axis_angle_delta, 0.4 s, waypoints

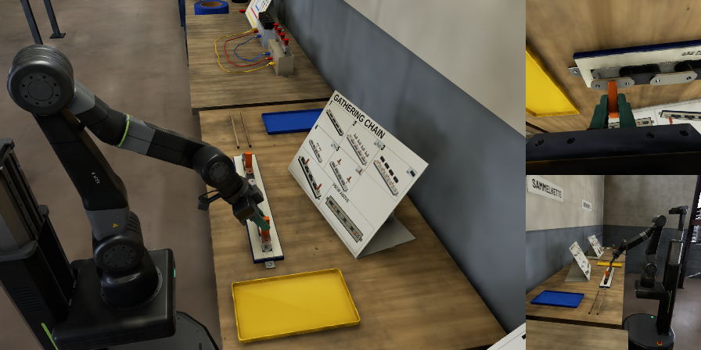R 427 -23 82, 51 -2 -86, 2 100 -1, 13. Base. Camera 290 -735 793, 15 78 -61, 98 -18 0

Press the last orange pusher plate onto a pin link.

position: 0.0 0.0 0.0; rotation: 0.78 -0.62 0.08 0.3; gripper: 2.6
